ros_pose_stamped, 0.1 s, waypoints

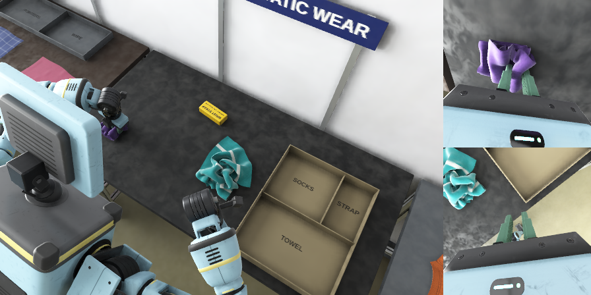R 361 -389 193, 22 -12 -97, -45 -90 1, 20. L 521 212 26, 1 17 -99, -4 -99 -17, 22. Base. Camera 76 -578 1184, 44 28 -85, 54 -84 0
right_pose: {position: {x: 0.3608, y: -0.3895, z: 0.1926}, orientation: {x: 0.966, y: -0.226, z: 0.120, w: 0.033}}
right_gripper: {position: 0.0200}
left_pose: {position: {x: 0.5209, y: 0.2125, z: 0.0260}, orientation: {x: -0.996, y: 0.019, z: -0.005, w: 0.084}}
left_gripper: {position: 0.0215}
base: {forward: 0.0000, left: 0.0000, turn_left: 0.000}

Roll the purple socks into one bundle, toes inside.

right_pose: {position: {x: 0.3608, y: -0.3893, z: 0.1927}, orientation: {x: 0.966, y: -0.228, z: 0.120, w: 0.031}}
left_pose: {position: {x: 0.5206, y: 0.2241, z: 0.0240}, orientation: {x: -0.996, y: 0.024, z: -0.006, w: 0.087}}
left_gripper: {position: 0.0070}
base: {forward: 0.0004, left: 0.0000, turn_left: 0.000}
